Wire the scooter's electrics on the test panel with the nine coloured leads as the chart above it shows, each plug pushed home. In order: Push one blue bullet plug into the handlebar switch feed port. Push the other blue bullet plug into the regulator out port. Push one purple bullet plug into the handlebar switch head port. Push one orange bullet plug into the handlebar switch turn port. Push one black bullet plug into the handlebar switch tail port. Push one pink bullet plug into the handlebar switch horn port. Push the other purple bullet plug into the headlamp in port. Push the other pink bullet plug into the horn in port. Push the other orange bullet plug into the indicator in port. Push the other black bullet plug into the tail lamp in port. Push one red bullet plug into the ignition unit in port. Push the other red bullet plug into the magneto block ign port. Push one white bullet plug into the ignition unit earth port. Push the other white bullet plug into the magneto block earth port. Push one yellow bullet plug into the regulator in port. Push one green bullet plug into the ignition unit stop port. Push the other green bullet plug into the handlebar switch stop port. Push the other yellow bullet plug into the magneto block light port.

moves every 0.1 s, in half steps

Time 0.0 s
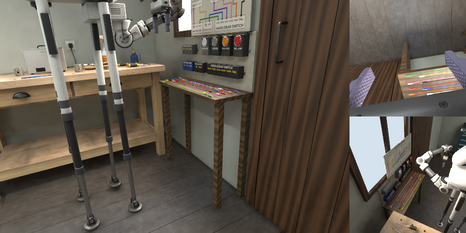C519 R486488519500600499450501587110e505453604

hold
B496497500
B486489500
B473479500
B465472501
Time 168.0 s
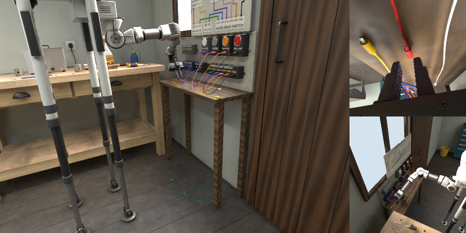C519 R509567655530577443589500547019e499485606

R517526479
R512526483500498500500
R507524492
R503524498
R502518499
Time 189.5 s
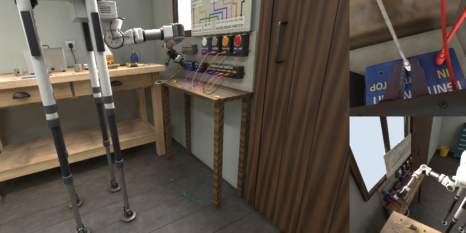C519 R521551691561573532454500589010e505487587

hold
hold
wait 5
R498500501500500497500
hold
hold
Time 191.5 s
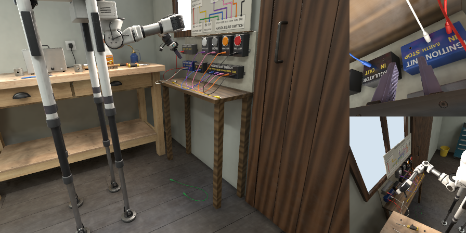C519 R510529676555583509484500599031e504475584

R461480452498536517500
R460506455497536512500
R458528462498538507500e497492512
R464556469499538498500e492484526
R473570478497536490500e492498539
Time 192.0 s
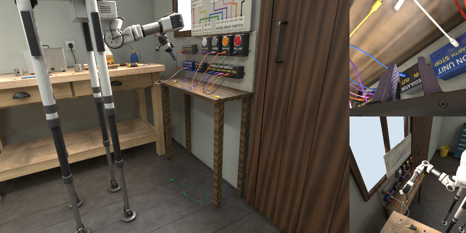C519 R501535666551586492516500599031e503473586

R485582487495532484500e490514553
R492586493493530480500e484512568
R496588495493528478500e478516577
R496586498492528476500e478534577
R496580498490526480500e474534575
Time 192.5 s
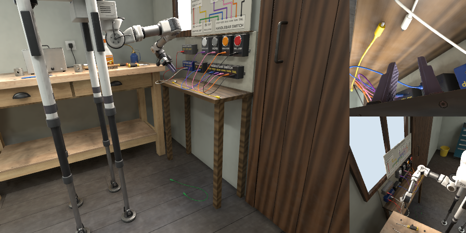C519 R499556665562574472541500591031e499478603

R496568498491524484500e473526566
R495550496494518489500e480522546
R493532498498514494500
R496516498
hold
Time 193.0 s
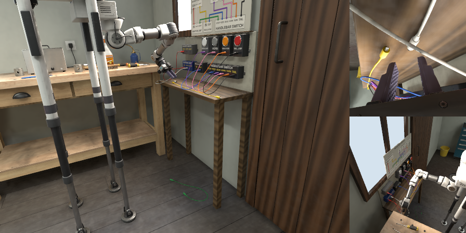C519 R498566664562568462552500585031e495484613

hold
hold
R493496510500494500500
R489494521500490500500
R491498527500488500500
R499504526500490500500
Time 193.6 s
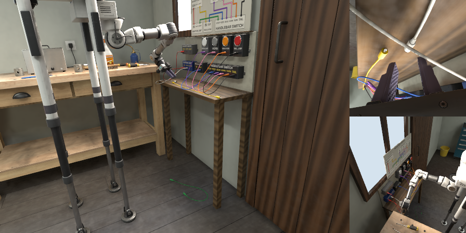C519 R497565667564568465547500588031e494484615

hold
R502502506
hold
hold
R506514495500498500500
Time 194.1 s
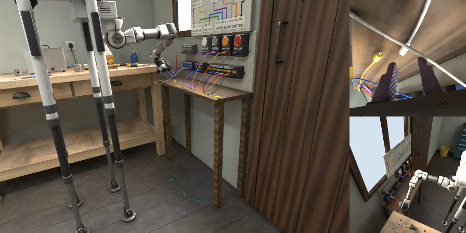C519 R497566669565568467545500589031e493484616

R514528492500496500500
R516532491500496500500
R508524494e500504500
R503520498e500504500
R502518499e498506504
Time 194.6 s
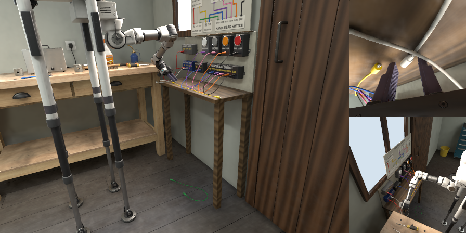C519 R500572668566568468543500590031e494487615

R502512499e500506500
R500506500e500502500
Re500502500
hold
R498504501500498500468
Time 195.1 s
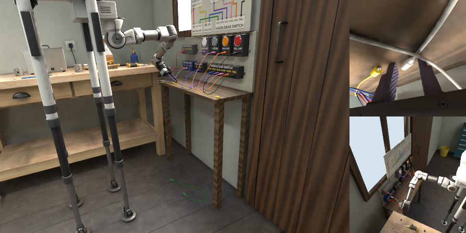C519 R500573668566568468543500590031e494487616

hold
hold
hold
hold
hold
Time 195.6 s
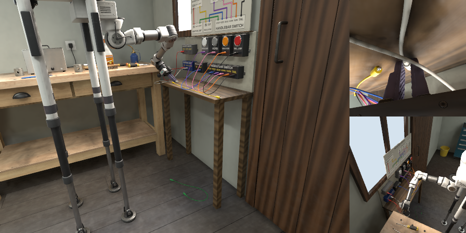C519 R500573668566568468543500590011e494487616

hold
hold
R504484492
R509464486
R513440478500496500500
R517426472500490500500e516440455
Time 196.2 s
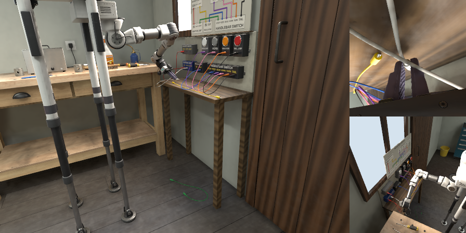C519 R501567665566568469542500591010e496483612

R520414467500486500500e516426442
R522408463500484500500e512420436
R522404463500482500500e507420430
R521406471500480500500e501422429
R520422507500472500500
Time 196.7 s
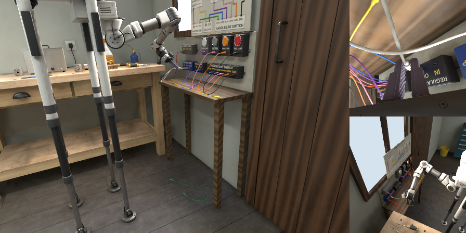C519 R506544657570569480527500596010e498463595

R518442544499464498500e499476473
R517454568499460498500e505504486
R516458573502460499500e511516484
R515460569502460499500e512522483
R514464565502458499500e514528479
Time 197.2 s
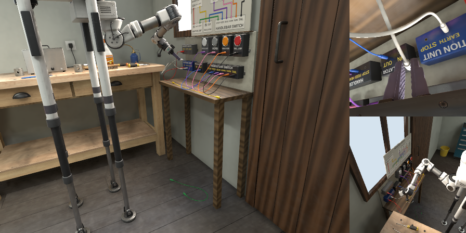C519 R510532670573568501498500600010e500462589

R514464562500458500500e514528479
R513464560500460500500
R512466559502462499500
R510470556502466499500
R507476542502474499500
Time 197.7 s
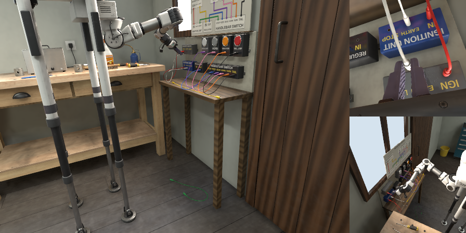C519 R513523687567568528461501592010e502465586

R505482529502482499500
R504490515
hold
hold
hold
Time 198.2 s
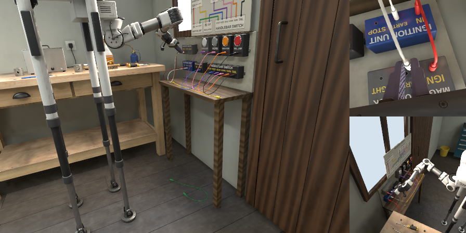C519 R514520691565568534454500589010e502465585

hold
R509496496500500503500
R518490491
R524490495e499492488
R520496503498500501500
R516500505
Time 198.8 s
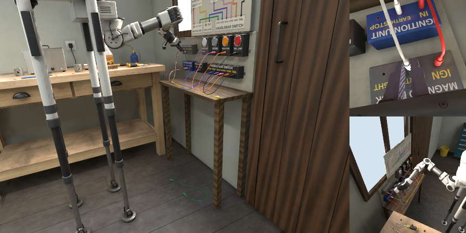C519 R518519690564569533454500589010e502465584

R515500506
R513500507
R516500508
R519500508
R520500510
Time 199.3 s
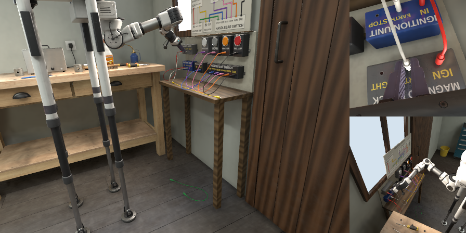C519 R520519691563570532454501589010e502465584

R520500510
R512500506
R508500504
R504500502
R503500500
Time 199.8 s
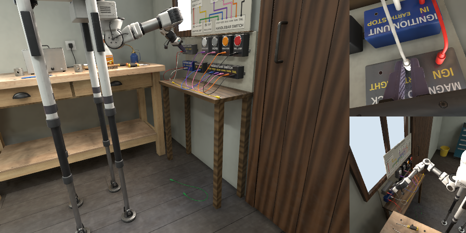C519 R521519692563570533454501589010e502466584

hold
hold
R500500500500500500500
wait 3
R500500500500500500513
hold
hold
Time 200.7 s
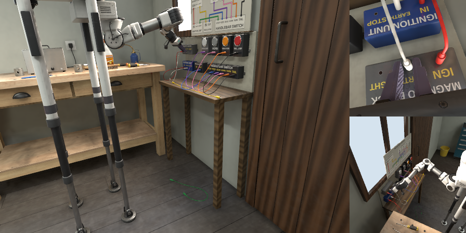C519 R521519692564570533454501589022e502466584

hold
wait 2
R494484495502500499500
R486470491502496499500
R479472483500486500500
R475490477498476501500
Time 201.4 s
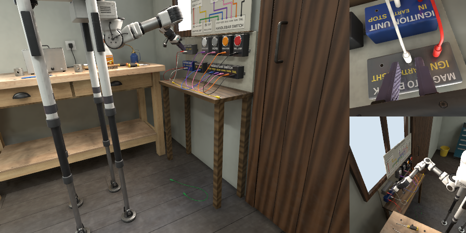C519 R518515690563569536450500587023e502464581

R473504475498468501500e506498438
R473510475500462503500e505504434
R475512477500460503500e503508435
R475516477497460502500
R476520478497462502500
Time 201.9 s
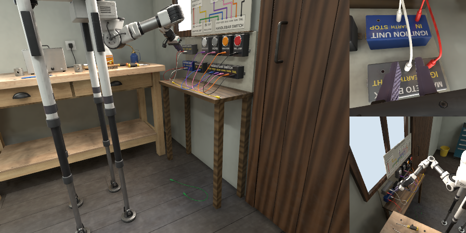C519 R512517683547571552425501567023e503465565

R477526477497462502500
R477534473498462501500
R476544465498460501500e497526437
R474554457498462501500e493526435
R474564449497462502500
